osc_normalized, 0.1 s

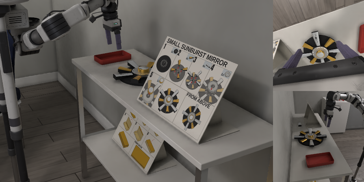R 612 -147 179, 9 -6 -99, 3 100 -6, 110. Base. Camera -85 -1776 698, 41 82 -39, 89 -45 0

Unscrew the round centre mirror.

[0.049, -0.010, -0.018, 0.016, -0.017, -0.215, -1.00, 0.000, 0.000, 0.000]
